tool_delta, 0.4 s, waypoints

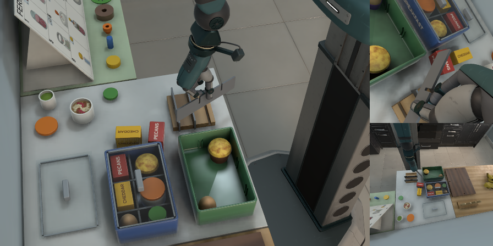R 50 959 861, 36 90 25, -80 44 -41, 0, tips 36 47 120, 21 45 120, 6 38 69. Camera 1076, 0 78 62, 100 0 0

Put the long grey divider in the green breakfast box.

R511504498503521527500t487501501i500500500m500501499
